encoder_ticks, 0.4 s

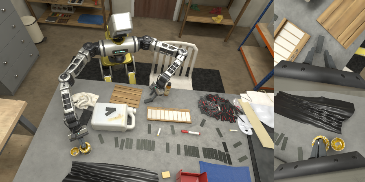R joints 81 41 -80 49 86 -54 -7, 691 -352 786, 56 13 -82, 23 -97 0, 1. L joints 80 60 -85 111 -84 73 -36, 415 188 767, 2 -34 -94, -100 -8 0, 32. Torso joints 244. Base. Camera 1090 -158 1848, -56 18 -81, 25 97 4
2974,2510,1134,2607,3028,1436,1972,1,2962,2731,1082,3315,1092,2874,1636,32,244,0,0,2048

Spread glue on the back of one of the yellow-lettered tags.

2977,2511,1135,2609,3027,1433,1974,0,2962,2731,1082,3315,1092,2874,1636,32,244,0,0,2048
